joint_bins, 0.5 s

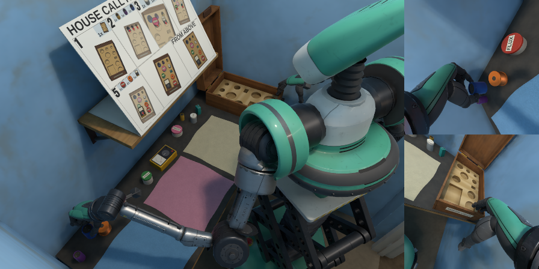R joints 0 32 -4 144 31 -89 12, 379 -181 114, -1 0 -100, 94 34 -1, 96, tips 15 -12 123, 21 106 124, 4 106 125, -13 107 122, -28 104 102. L joints -22 25 70 106 35 -68 -34, 184 731 93, -19 42 -89, -91 -41 0, 17, tips 15 -24 124, 15 -68 125, 6 -44 64, -10 -41 57, -22 -41 52. Torso joints 234. Base. Camera -273 527 912, 60 -26 -76, -42 -91 -3

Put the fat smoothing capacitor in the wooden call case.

128 128 128 128 128 128 128 255 128 128 128 128 128 128 128 128 128 128 128 128 128 128 128 128 107 90 188 103 111 156 5 128 128 128 128 128 128 128 128 128 127 127 127 128 128 128 128 128 128 128
